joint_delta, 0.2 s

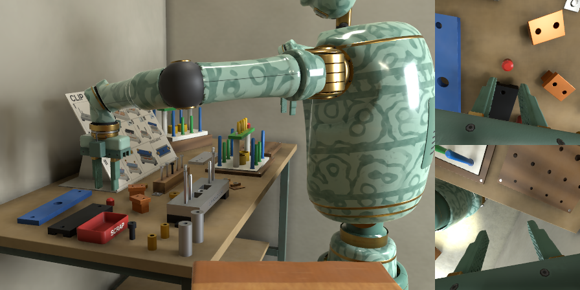R joints 109 84 -89 133 137 -119 45, 349 -349 992, 0 0 -100, 71 -70 0, 60. L joints 95 58 -95 80 118 -96 -29, 548 407 881, 1 0 -100, -99 -17 -1, 34. Torso joints 277. Base. Camera -177 1209 1198, 45 -87 -20, -88 -47 1

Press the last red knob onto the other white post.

B500500500
